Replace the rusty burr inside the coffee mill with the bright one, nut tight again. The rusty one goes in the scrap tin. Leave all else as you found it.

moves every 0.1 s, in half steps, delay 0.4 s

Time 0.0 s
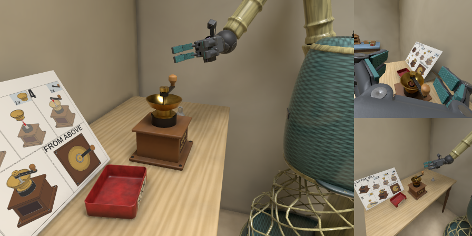C523 R510520423436511424427522565112e621422495

hold
B500500506
B500500520
R499500497 B500500538
B500500551
R500500496 B500500558
B500500555
B500500545
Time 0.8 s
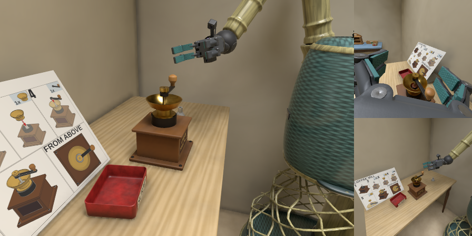C523 R511520420438511422425522563112e619422494

B500500528
R501500503
R500500504
hold
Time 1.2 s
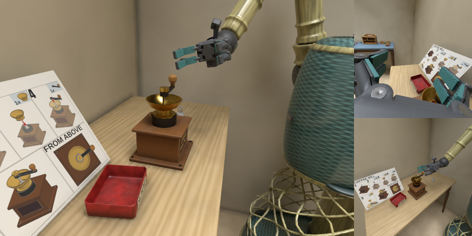C523 R514520393453511413415522549112e609422487

hold
hold
hold
hold
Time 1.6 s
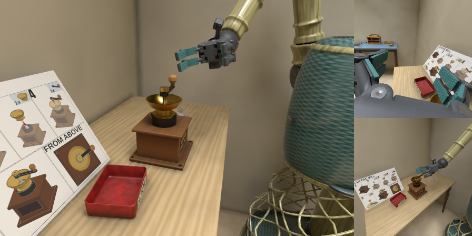C523 R516520389456511411414522546112e607422484

hold
R500500500501500498500
R498500499500500496500
R498500499498502495500
R497502496497502492500e500500496
R497502496498502490500
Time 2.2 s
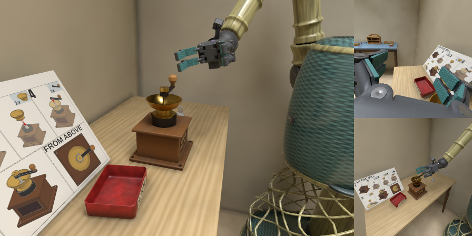C523 R516520389456511411414522546112e606422484

R497504496497502487500
R496504498496504485500e500500500
R495502497495504482500
R496502496496504480500e504500497
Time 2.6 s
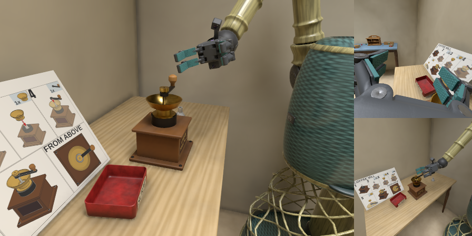C523 R515520389455512411416527546112e606422485

R493504496495506478500
R494504495495508478500e501500498
R494504495494508477500e501500498
R494506495493508474500e501500498
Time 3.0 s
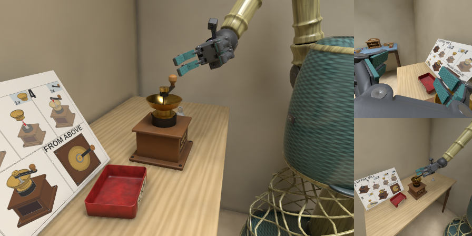C523 R514521388455515412420537548112e606422486

R493506496494508472500e500500500
R491506496493510470500e502498501
R491504496492512467500e501500503
R491504496492512467500e501500503
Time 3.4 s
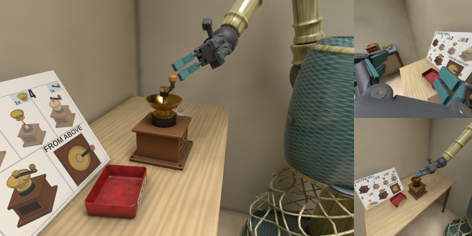C523 R513522387453520414432554550112e606422485

R493504496490514466500e501500503
R493506496491516464500e502500501
R491506496490516462500e500500500
R491504496489518463500e499500502
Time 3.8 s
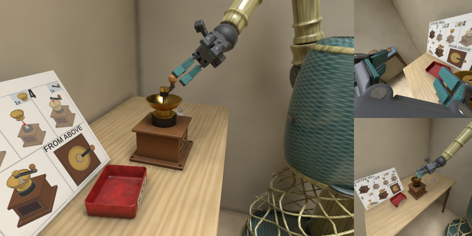C523 R511523386452526417451571551112e606422485

R490504497487520462500e499500502
R492504498488520461500e502500501
R493506496486522460500e502500501
R492504498486524460500e501500503
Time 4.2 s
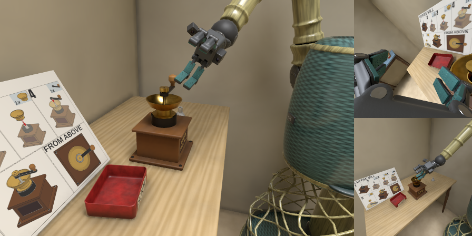C523 R509524385450533420479585549112e606422486

R491504500486526460500e501500503
R492502498486528460500e501500503
R494504499485530459500e500500500
R494502499485530459500e500498500
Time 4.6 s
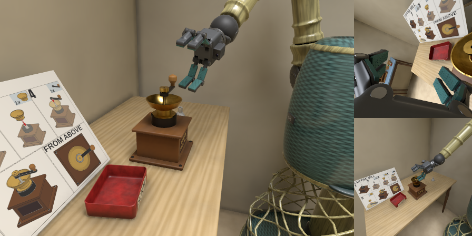C523 R507526385448541425513591540112e606423486

R493500501484530461500e499500502
R495500502482534460500e501500503
R496502503482536460500e501500503
R496500503484536461500e502500501
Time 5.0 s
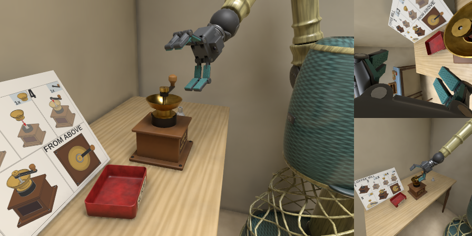C523 R505526385447549431547585524112e606423487

R496498503483536462500
R496498503483538462500
R497498505483540462500
R497498505484540465500e499500502
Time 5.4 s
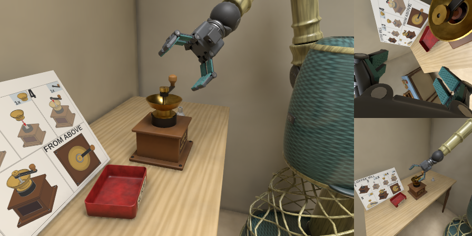C523 R504526385446555437571570501112e606423488

R500496504483540467500
R499494506481544466500e498500504
R499494506480544468500e497500505
R501494507481544471500e498502504
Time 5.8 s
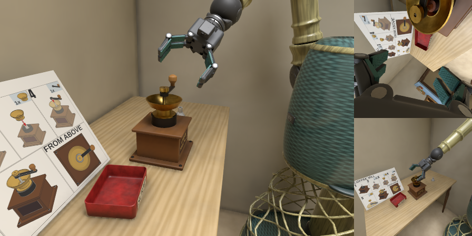C523 R503526386446564446584543467112e606423488

R503494508483544471500e498502504
R503492508485544472500e498500504
R503492508484544474500e499500502
R504494506484544474500e499502502
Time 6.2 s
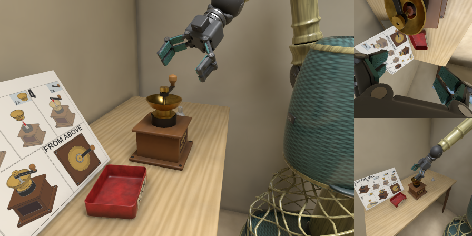C523 R503525387446569453577519440112e605423489

R505492507483542476500e498502504
R505490509484542479500e498500504
R504492511486544479500e498500504
R505492509487542480500e497502501
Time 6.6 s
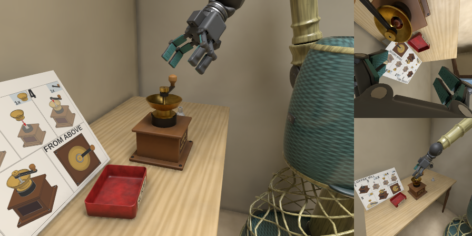C523 R504524390447576463551493414112e606423490

R505490507487542482500e499500502
R507490508486540484500e499500502
R507490508487540485500e498500504
R506490510489538486500e496500503
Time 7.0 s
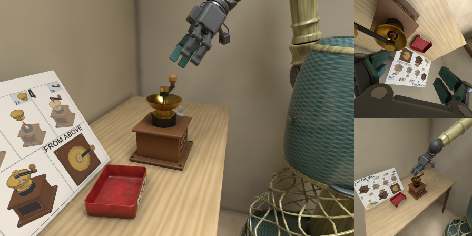C523 R505522392448580471518477404112e605423490

R507490508490538488500e499500502
R507490508489536490500e499502502
R507490508489534490500e499502502
R505490507491532491500e499500502
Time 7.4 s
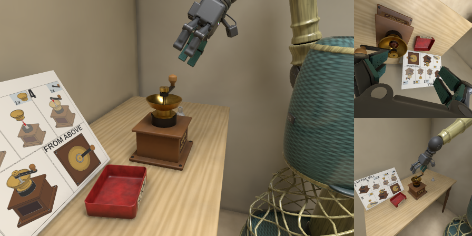C523 R506519394450584478485467407112e605423491

R505492507491532491500e497500501
R506492505493530492500e499500502
R506490505495528493500e499500502
R506492505494526495500e499500502
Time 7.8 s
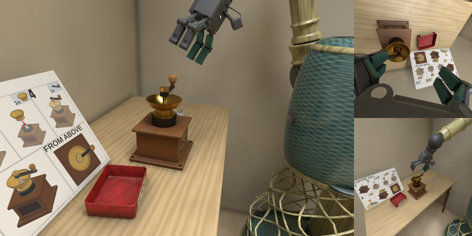C523 R508517395452586484458462418112e605423492

R505492507494522495500e501500503
R505494507496520496500e501500503
R506494505496520496500e499500502
R505494503495518497500e500500500
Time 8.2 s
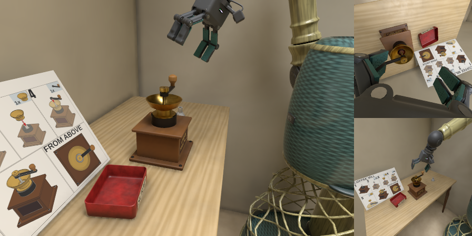C523 R509515397454588490439460432112e605423492

R503494504496516498500e500500500
R503494504496512498500
R504496502498510499500e500500500
R502496501498508499500
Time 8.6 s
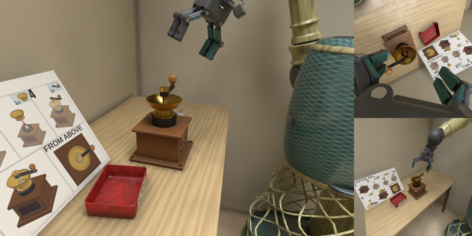C523 R510514398455589493429460442112e605423492

R502498501498506499500
hold
R502500501501502498500
hold
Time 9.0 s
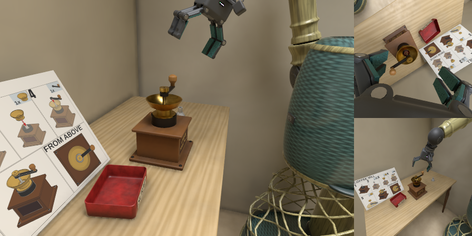C523 R511513399456590495423459451112e605423492

R498500499500500500500
hold
R501500498500500500460
R500500500496508496460e481508511
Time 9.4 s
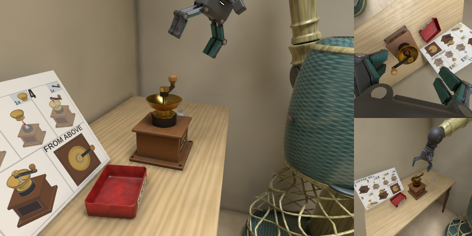C523 R511513399457590496421460454112e605423492

R498502499492518489460e460516523
R494506504488534479460e454518513
R491508505486548471466
R487510503485558468500e463514480
